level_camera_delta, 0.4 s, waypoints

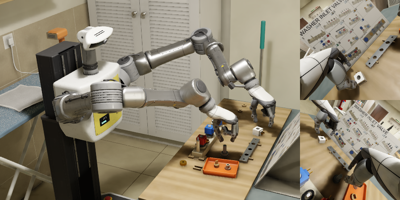R 242 859 1481, 5 100 -1, 98 -5 -19, 12, tips 15 31 134, 17 71 136, 7 47 80, -11 44 71. L 414 884 1643, 3 100 -3, -70 4 71, 35, tips 13 -16 135, 17 -86 136, 7 -47 81, -11 -43 71. Base. Camera 954, -2 42 91, 100 6 0

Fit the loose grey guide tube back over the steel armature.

R496509510500500500501t500500500i500500500m500500500r500500500 L493504498500500500501t500500500i500500500m500500500r500500500 B500500500
